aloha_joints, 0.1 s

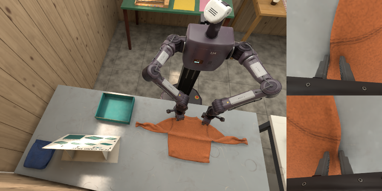R joints 95 25 -124 101 -55 -5 52, 445 -101 14, 7 2 -100, -92 -38 -7, 21. L joints 93 28 -122 102 -57 -7 51, 444 112 13, 7 -2 -100, 93 -36 7, 22. Torso joints 718. Base. Camera 924 -258 1231, -46 -11 -88, -18 98 -3
[1.627, 0.482, -2.129, 1.774, -1.002, -0.114, 0.891, 0.20, 1.658, 0.433, -2.170, 1.767, -0.965, -0.095, 0.906, 0.19, 0.718, 0.000, 0.000, 0.000]

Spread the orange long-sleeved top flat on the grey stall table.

[1.624, 0.480, -2.130, 1.767, -1.000, -0.113, 0.888, 0.11, 1.655, 0.431, -2.171, 1.761, -0.963, -0.093, 0.903, 0.11, 0.717, 0.000, 0.000, 0.000]
